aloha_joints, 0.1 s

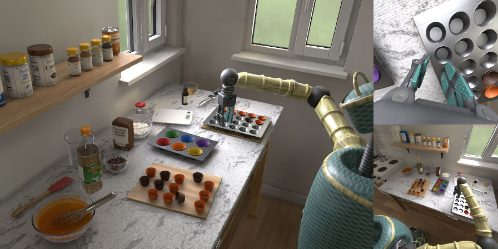R joints 106 56 90 98 100 101 -111, 747 -339 81, 1 0 -100, -44 -90 0, 40. Torso joints 436. Base. Camera 18 1096 913, 49 -73 -48, -82 -57 4
[1.845, 0.978, 1.568, 1.715, 1.748, 1.767, -1.929, 0.35, 0.436, 0.000, 0.000, 0.000]

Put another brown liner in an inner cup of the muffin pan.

[1.846, 0.925, 1.577, 1.773, 1.784, 1.755, -1.835, 0.39, 0.436, 0.000, 0.000, 0.000]
